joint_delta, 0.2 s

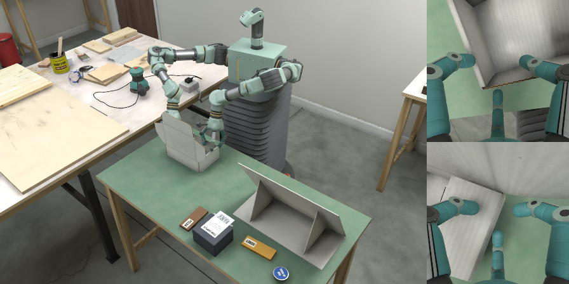R joints 104 45 -116 110 -131 58 -10, 589 -194 81, 53 18 -83, -22 -92 -34, 49, tips 0 -36 136, 26 15 135, -27 15 136. L joints 112 9 -122 104 -117 71 -12, 526 17 73, 37 3 -93, 2 -100 -2, 68, tips 0 42 144, 38 -21 144, -36 -21 144. Torso joints 280. Base. Camera 1721 837 1236, -65 -44 -62, -53 85 -4

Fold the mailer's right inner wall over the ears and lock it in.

R512425464477457582522517t500488505i506504504m494504504 L477508501481524485471485t500501500i493503502m500500500 B500500500
